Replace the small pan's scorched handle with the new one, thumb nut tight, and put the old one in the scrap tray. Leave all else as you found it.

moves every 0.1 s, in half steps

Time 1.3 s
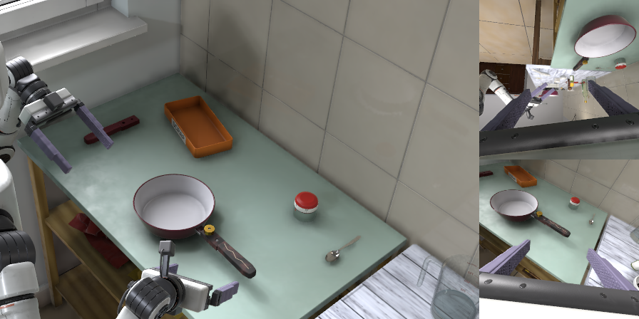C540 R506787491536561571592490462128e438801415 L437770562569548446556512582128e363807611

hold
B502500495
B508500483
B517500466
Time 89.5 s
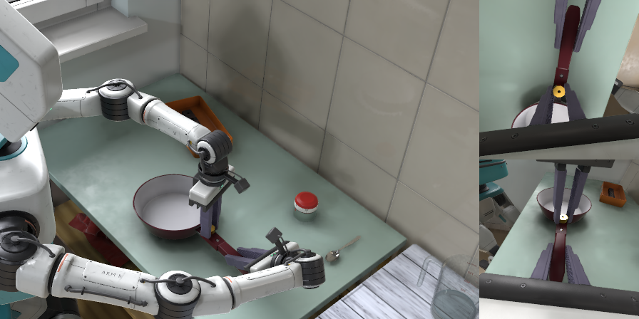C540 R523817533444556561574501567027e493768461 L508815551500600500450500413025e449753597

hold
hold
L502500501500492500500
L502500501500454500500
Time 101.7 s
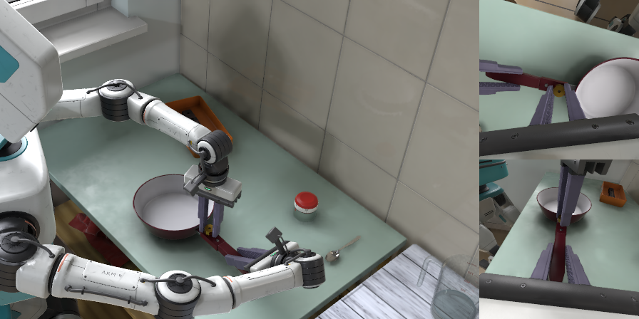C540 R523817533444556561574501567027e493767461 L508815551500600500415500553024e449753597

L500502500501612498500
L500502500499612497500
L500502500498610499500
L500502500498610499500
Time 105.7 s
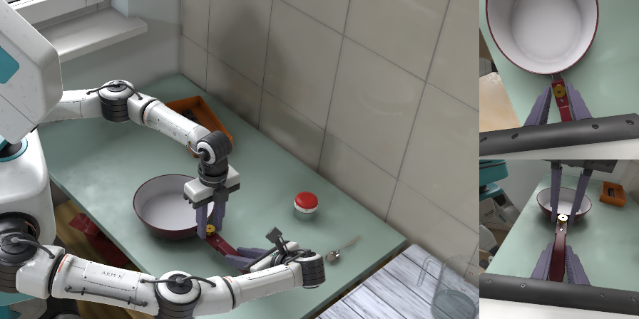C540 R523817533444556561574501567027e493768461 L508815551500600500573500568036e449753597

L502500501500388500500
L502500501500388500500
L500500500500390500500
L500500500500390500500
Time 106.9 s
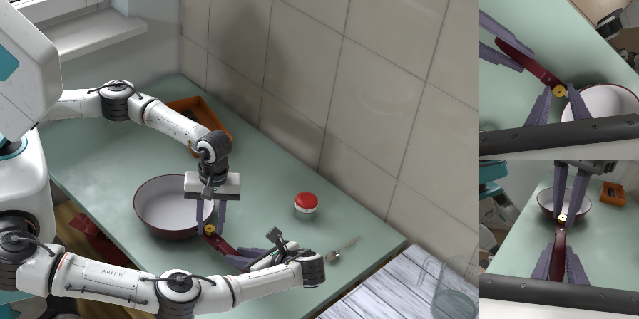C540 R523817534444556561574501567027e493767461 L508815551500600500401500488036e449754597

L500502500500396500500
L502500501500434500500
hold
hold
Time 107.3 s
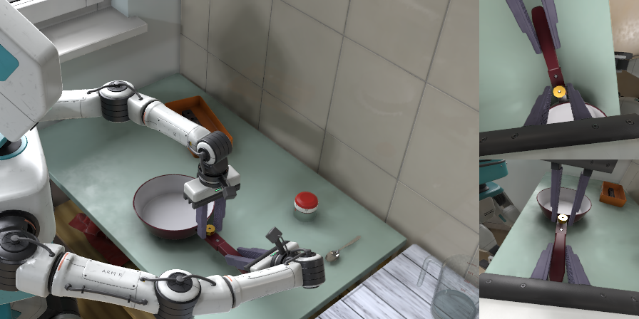C540 R523817533444556561574501567027e493767461 L508815551500600500419500442036e449754597

L500500500500500500464
hold
hold
hold
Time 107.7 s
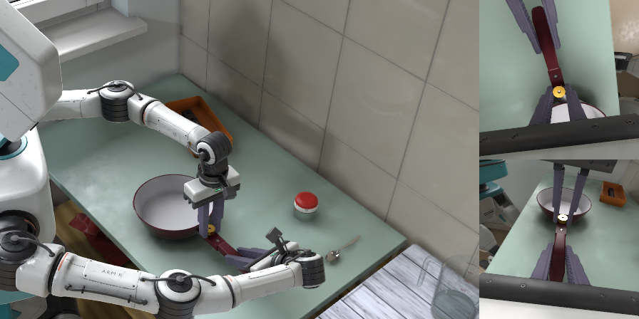C540 R523817533444556561574501567027e493767461 L508815551500600500419500442026e449754597

hold
hold
L500500500500546500500
L500500500500594500500
L500500500500610500500
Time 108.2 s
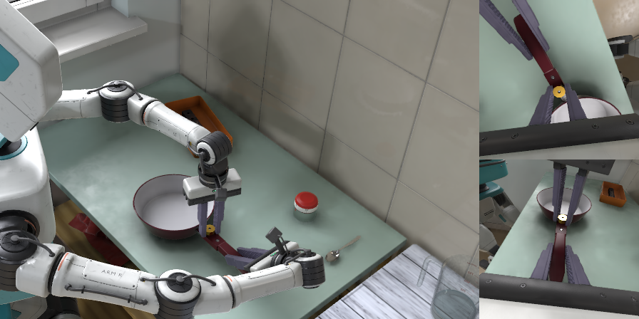C540 R523817533444556561574501567027e493767461 L508815551500600500404500472025e449754597

L500500500500610500500
L500500500500612500500
L500500500500612500500
L500500500500610500500
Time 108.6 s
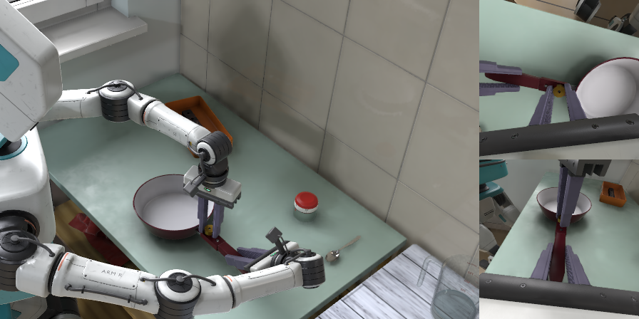C540 R523817533444556561574501567027e493767461 L508815551500600500415500553025e449753597

L500500500500610500500
L500500500500612500500
L500500500500612500500
L500500500498612499500
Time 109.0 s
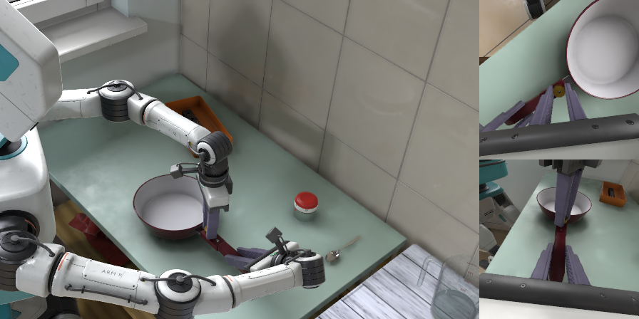C540 R523817533444556561574501567027e493767461 L508815551500600500482500598025e449753597

L500500500498612499500
L500500500500610500500
L500500500500610500500
L500500500498612499500
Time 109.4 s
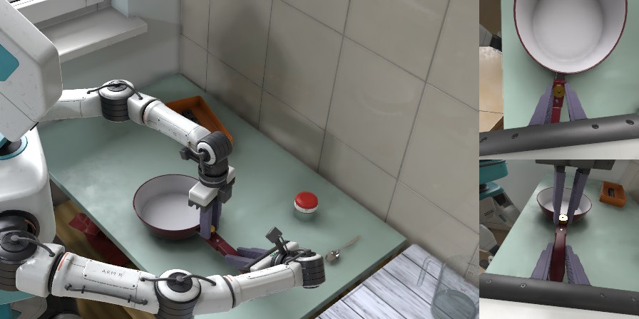C540 R523817533444556561574501567027e493767461 L508815551500600500561500579025e449753597

L500500500498612499500
L500500500500610500500
L500500500500610500500
L500500500498612499500
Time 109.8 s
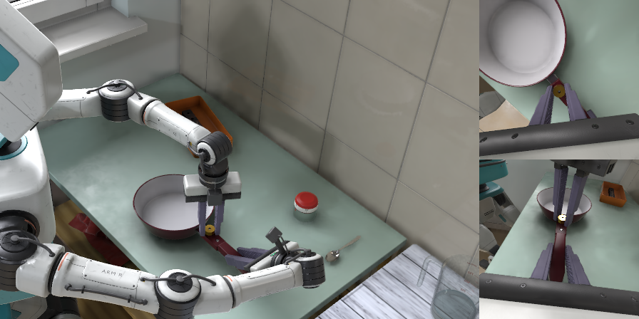C540 R523817533444556561574501567027e493767461 L508815551500600500600500508025e449753597

L500500500498612499500
L500500500500612500500
L500500500500612500500
L500500500498610499500
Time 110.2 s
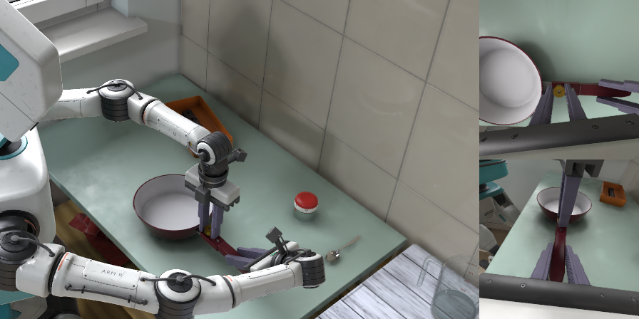C540 R523817533444556561574501567027e493767461 L508815551500600500572500431025e449753597

L500500500498610499500
L500500500500612500500
L500500500500612500500
L500500500500610500500
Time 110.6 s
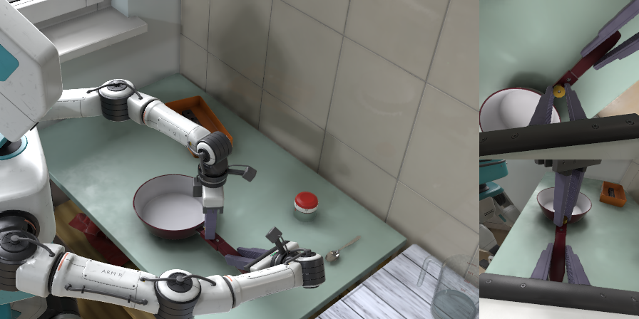C540 R523817533444556561574501567027e493767461 L508815551500600500497500400025e449753597

L500500500498604499511
L500500500498566499500
hold
hold
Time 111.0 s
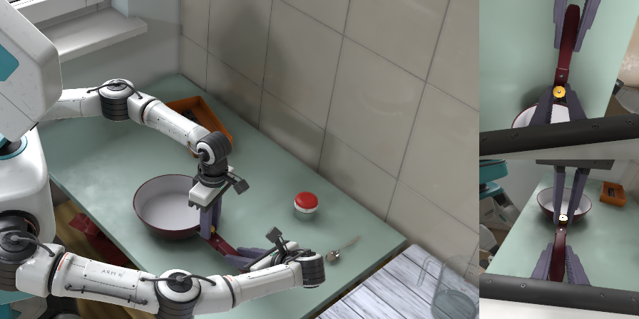C540 R523817533444556561574501567027e493767461 L508815551500600500449500414025e449753597

L500500500500500500500
hold
hold
hold
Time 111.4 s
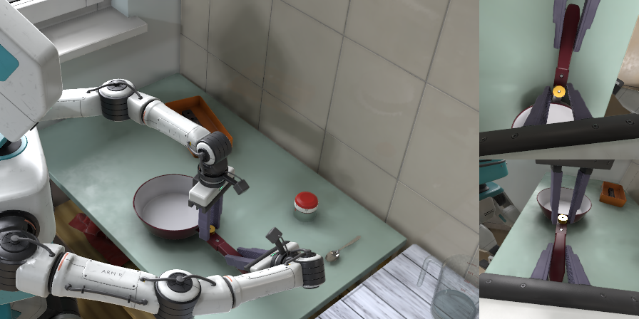C540 R523817533444556561574501567027e493767461 L508815551500600500449500414036e449753597

L500500500500492500500
L500502500500456500500
L500500500500420500500
L500500500500402500500
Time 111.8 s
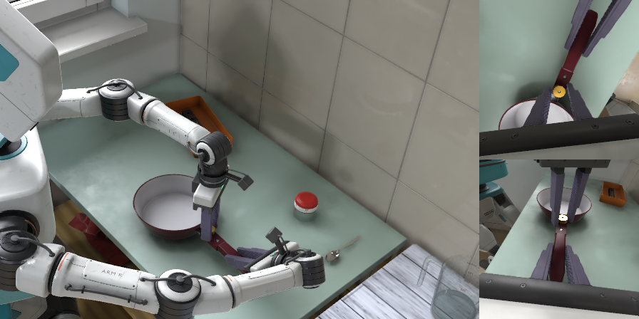C540 R523817533444556561574501567027e493767461 L508815551500600500479500402036e449753597

L500500500500398500500
L500500500498396499500
L500500500498398499500e501508503
L502500501499398502500
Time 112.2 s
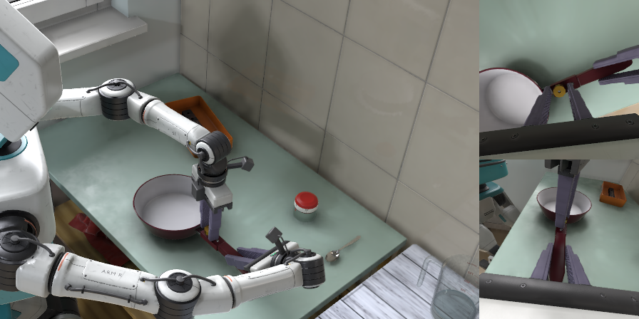C540 R523817533444556561574501567027e493767461 L508815551501600500553500415036e449753598

L500500500499398502500
L501500498500398500500
L500500500500396500500
L500500500500396500500
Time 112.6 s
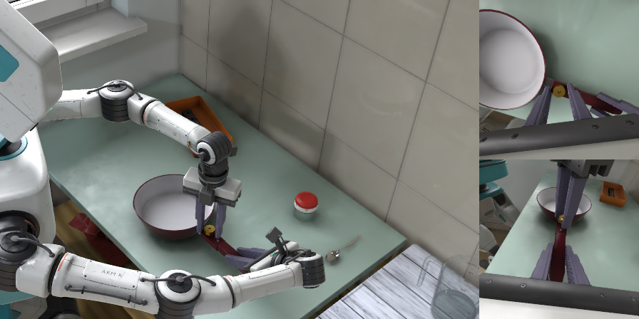C540 R523817533444556561574501567027e493767461 L508815551500600500597500476036e449754597

L500500500500398500500
L500500500500398500500
L500500500500404500500
L500500500500440500500
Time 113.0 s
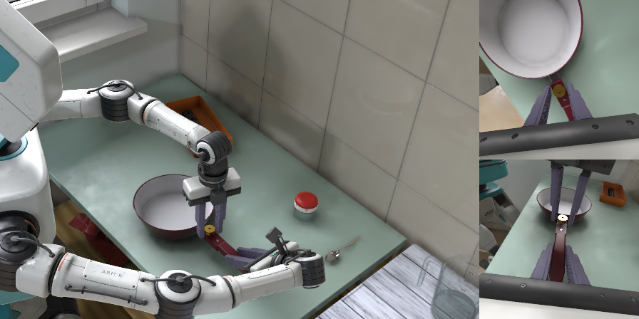C540 R523817533444556561574501567027e493767461 L508815551500600500587500549036e449753597

hold
L500500500500498500500
L500500500500500500464
hold
hold
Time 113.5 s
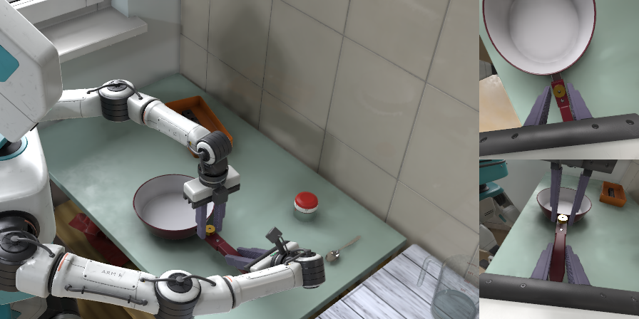C540 R523817533444556561574501567027e493767461 L508815551500600500582500557036e449753597

hold
hold
hold
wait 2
L500500500500542500500
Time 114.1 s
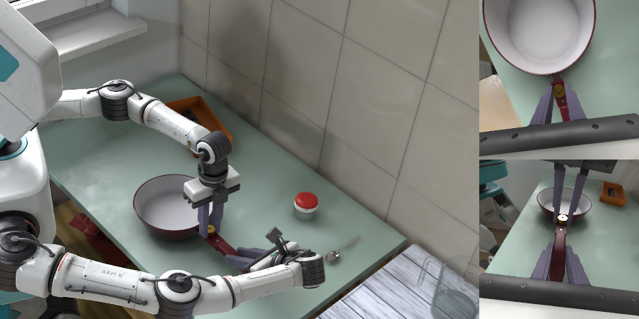C540 R523817533444556561574501567027e493767461 L508815551500600500584500554024e449753597

L500500500500584500500
L500500500500598500500
L500500500500598500500
L500500500500598500500
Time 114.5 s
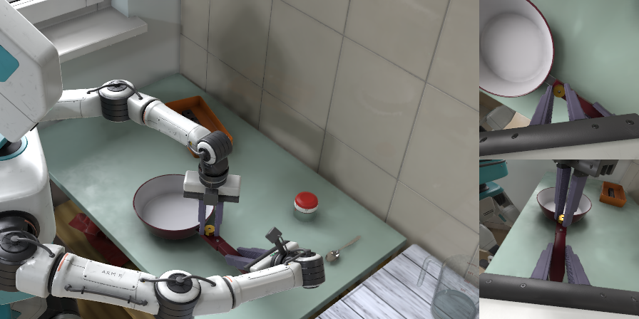C540 R523817534444556561574500567027e493767461 L508815551500600500599500484024e449753597

L500500500500600500500
L500500500501600498500
L500500500501600498500
L500500500500600500500
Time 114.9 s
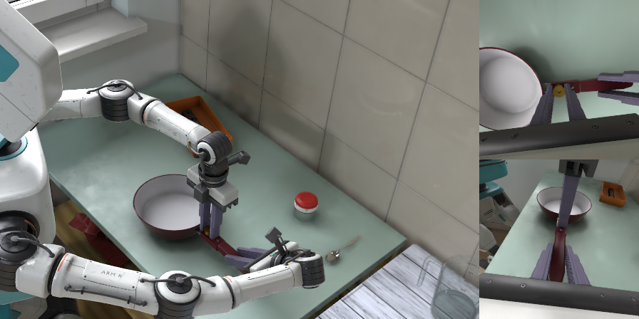C540 R523817533445556561574500567027e493767461 L508815551500600500563500422024e449753597

L500502500500596500500
L500502500498562499500
L500500500498526499500
hold
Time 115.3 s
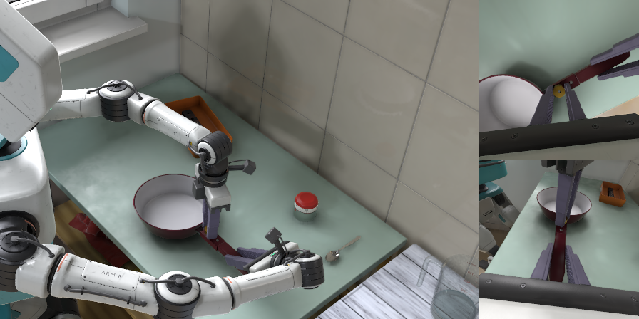C540 R523817533445556562575501566027e493767460 L508815551500600500533500406024e449753597

hold
L500502500500552500500
L500502500498592499500
L500500500498570499500
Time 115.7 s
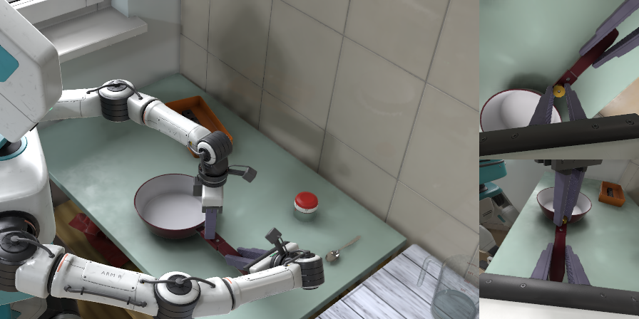C540 R523817534445556562575500566027e493767460 L508815551500600500497500400026e449753597

L498500499500530500500
hold
L499500497500508500500
hold
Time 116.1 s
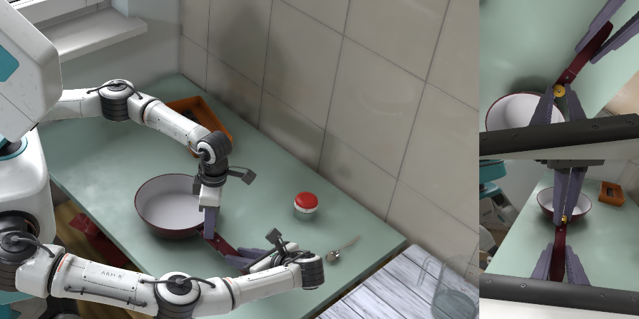C540 R523817534445556562575500566027e493767460 L508815551500600500492500400025e449753597

R500500500497496501533 L501500498500506500517
hold
hold
hold
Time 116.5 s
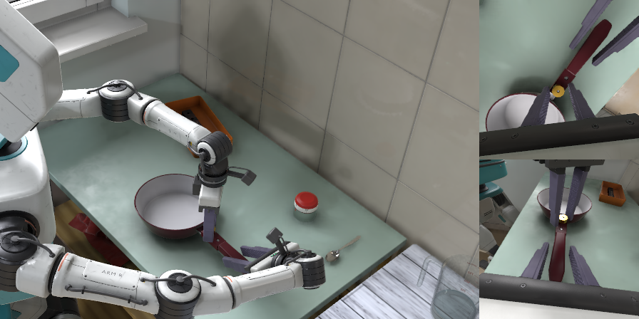C540 R523817533444556561575501567057e493767461 L508815550500600500490500400042e449753597

R497498501500498500500
hold
R501498498500500500510
R504488495 L499492502500496500500
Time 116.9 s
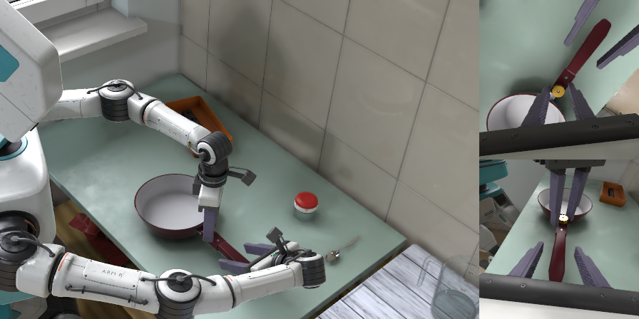C540 R523817533444556561574501567070e493767462 L508815551500600500490500401042e449753597

R505474494 L499480502500492500500
R510454487 L500460500500486500500
R516436483 L501446498500478500518
R518428480 L500436500500474500500
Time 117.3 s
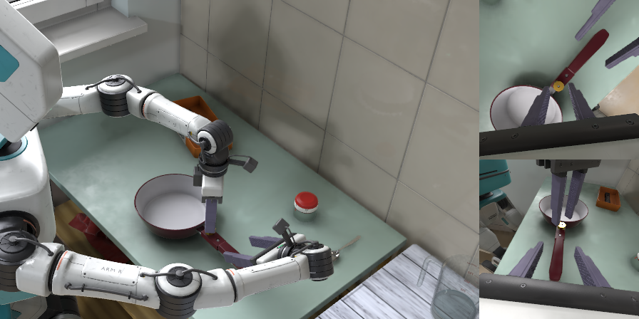C540 R526805530444556561574501567070e493763462 L508806550500600500503500400042e449749596

R517432481 L500434500500474500500
R513448486 L500448500500478500500
R508466493 L498466499500486500500
R504484495 L500482500500494500500
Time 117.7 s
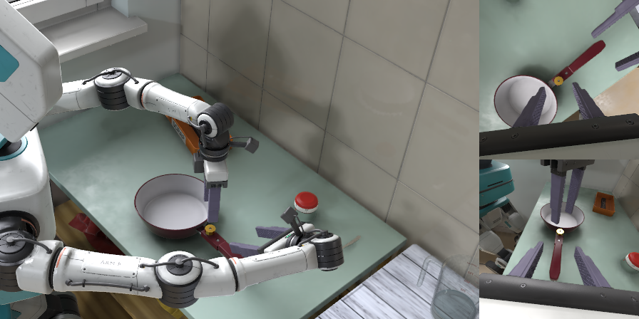C540 R528795528444556561574501567070e494758465 L508796551500600500516500401060e448743594

R501494498 L500494500500498500500
hold
hold
hold
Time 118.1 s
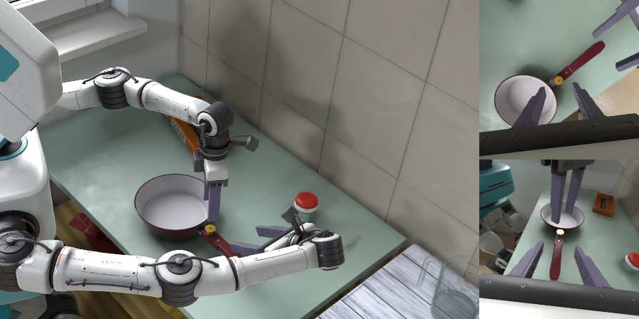C540 R528795528444556561574501567070e494757465 L508795551500600500517500401060e448743594

hold
hold
hold
hold
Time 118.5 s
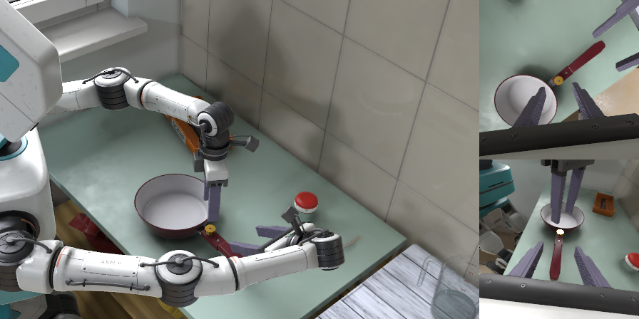C540 R528795528444556561574501567070e494757465 L508795551500600500517500401060e448743594

done
